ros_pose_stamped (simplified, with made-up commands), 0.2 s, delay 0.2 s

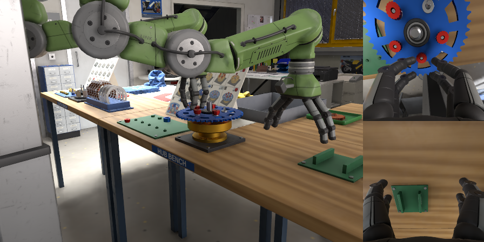R 459 -402 961, 0 0 -100, 16 99 0, 126, tips 19 -81 143, 18 80 143, -18 81 143, -18 -81 143. L 449 -56 996, 0 0 -100, -36 -93 0, 30, tips 18 23 147, 18 -23 146, -18 -23 146, -18 23 147. Base. Camera -272 -695 1183, 70 67 -25, 69 -72 -3
right_pose: {position: {x: 0.4590, y: -0.4024, z: 0.9606}, orientation: {x: 0.082, y: 0.997, z: -0.002, w: 0.000}}
right_gripper: {position: 0.1261}
right_thumb: {thumb_x: 0.0187, thumb_y: -0.0807, thumb_z: 0.1427}
right_index: {index_x: 0.0184, index_y: 0.0802, index_z: 0.1426}
right_middle: {middle_x: -0.0184, middle_y: 0.0811, middle_z: 0.1426}
right_ring: {ring_x: -0.0184, ring_y: -0.0807, ring_z: 0.1426}
left_pose: {position: {x: 0.4495, y: -0.0560, z: 0.9959}, orientation: {x: 0.984, y: -0.181, z: 0.000, w: 0.000}}
left_gripper: {position: 0.0303}
left_thumb: {thumb_x: 0.0181, thumb_y: 0.0232, thumb_z: 0.1466}
left_index: {index_x: 0.0184, index_y: -0.0231, index_z: 0.1465}
left_middle: {middle_x: -0.0184, middle_y: -0.0232, middle_z: 0.1463}
left_ring: {ring_x: -0.0184, ring_y: 0.0230, ring_z: 0.1467}
base: {forward: 0.0000, left: 0.0000, turn_left: 0.000}

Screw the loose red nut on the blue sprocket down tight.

right_pose: {position: {x: 0.4589, y: -0.4023, z: 0.9607}, orientation: {x: 0.082, y: 0.997, z: -0.002, w: 0.000}}
right_thumb: {thumb_x: 0.0187, thumb_y: -0.0812, thumb_z: 0.1428}
right_index: {index_x: 0.0184, index_y: 0.0809, index_z: 0.1424}
right_middle: {middle_x: -0.0184, middle_y: 0.0807, middle_z: 0.1426}
right_ring: {ring_x: -0.0184, ring_y: -0.0805, ring_z: 0.1431}
left_pose: {position: {x: 0.4486, y: -0.0557, z: 0.9907}, orientation: {x: 1.000, y: -0.023, z: 0.004, w: 0.000}}
left_thumb: {thumb_x: 0.0181, thumb_y: 0.0233, thumb_z: 0.1466}
left_index: {index_x: 0.0184, index_y: -0.0225, index_z: 0.1464}
left_middle: {middle_x: -0.0184, middle_y: -0.0226, middle_z: 0.1463}
left_ring: {ring_x: -0.0184, ring_y: 0.0223, ring_z: 0.1466}
